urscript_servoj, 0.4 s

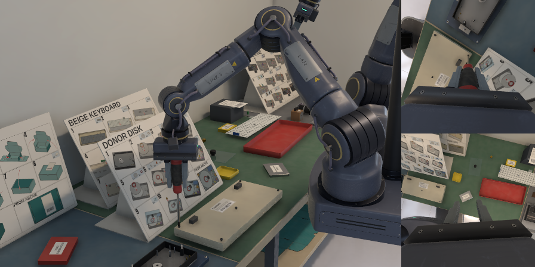R joints 52 -27 26 104 8 73 -39, 328 -327 463, 39 5 -92, 15 -99 1, 38. L joints -42 63 -73 96 48 59 68, 494 227 166, 0 0 -100, 96 28 0, 29. Torso joints 587. Base. Camera -45 1360 754, 36 -87 -34, -93 -37 -2
servoj([0.9054, -0.4733, 0.4501, 1.8153, 0.1352, 1.2690, -0.6822]) # right
rq_move(166) # right
servoj([-0.7394, 1.1048, -1.2762, 1.6704, 0.8291, 1.0318, 1.1865]) # left
rq_move(188) # left
set_torso([0.587])
set_base([0.000, 0.000, 0.0000])

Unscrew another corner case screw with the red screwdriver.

servoj([0.9056, -0.4725, 0.4509, 1.8142, 0.1351, 1.2694, -0.6816]) # right
servoj([-0.7550, 1.1473, -1.3217, 1.6777, 0.8956, 1.0498, 1.4711]) # left
rq_move(254) # left
